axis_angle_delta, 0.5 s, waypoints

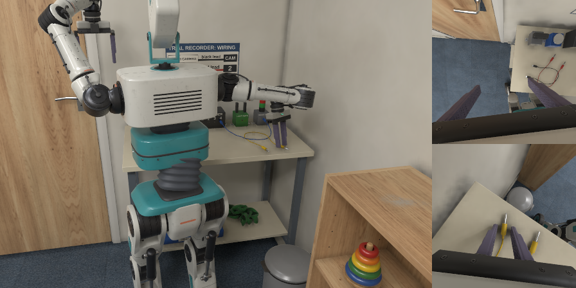R 157 -616 19, -26 -6 -96, -22 97 0, 36. L 484 174 421, 0 0 -100, 0 -100 0, 128. Base. Camera -1088 358 701, 82 -40 -41, -43 -90 2

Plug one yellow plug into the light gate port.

right position: 0.0 0.0 -0.4; rotation: -0.16 -0.93 0.34 0.1; gripper: 0.0
left position: 0.0 0.0 0.0
base: 0.0 0.0 0.0
